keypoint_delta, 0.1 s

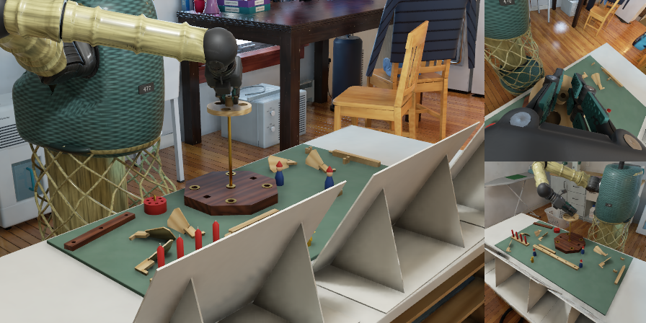R -39 419 1665, 8 62 78, 99 0 -11, 17. Base. Camera 702, -1 34 94, 100 2 0

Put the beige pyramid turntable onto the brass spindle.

R500504499517499500483499504 B500500500
